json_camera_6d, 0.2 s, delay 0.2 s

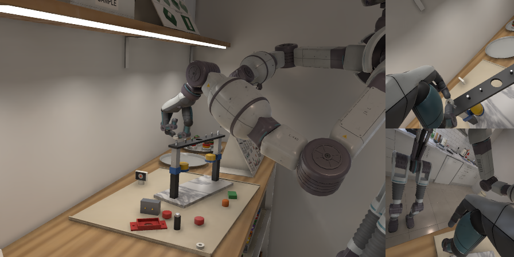R 265 22 1500, -6 98 19, 45 20 -87, 17, tips 22 32 153, 23 84 154, 9 54 92. L -60 32 1243, -5 98 18, 81 15 -57, 5, tips 24 -38 133, 27 -74 135, 9 -54 84. Base. Camera 1327, 5 -98 -19
{"right": {"position": [0.265, 0.022, 1.500], "rotation": [0.893, -0.038, 0.448, 0.446, 0.198, -0.873], "gripper": 0.017, "thumb": [0.022, 0.032, 0.153], "index": [0.023, 0.084, 0.154], "middle": [0.009, 0.054, 0.092]}, "left": {"position": [-0.060, 0.032, 1.243], "rotation": [0.589, -0.120, 0.799, 0.807, 0.148, -0.572], "gripper": 0.005, "thumb": [0.024, -0.038, 0.133], "index": [0.027, -0.074, 0.135], "middle": [0.009, -0.054, 0.084]}, "base": [0.000, 0.000, 0.000]}

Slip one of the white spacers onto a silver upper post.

{"right": {"position": [0.265, 0.022, 1.501], "rotation": [0.893, -0.038, 0.448, 0.446, 0.198, -0.873], "gripper": 0.017, "thumb": [0.022, 0.032, 0.153], "index": [0.023, 0.085, 0.154], "middle": [0.009, 0.054, 0.092]}, "left": {"position": [-0.060, 0.041, 1.245], "rotation": [0.588, -0.121, 0.800, 0.807, 0.148, -0.571], "gripper": 0.002, "thumb": [0.025, -0.041, 0.132], "index": [0.028, -0.072, 0.134], "middle": [0.009, -0.054, 0.084]}, "base": [0.000, 0.000, 0.000]}
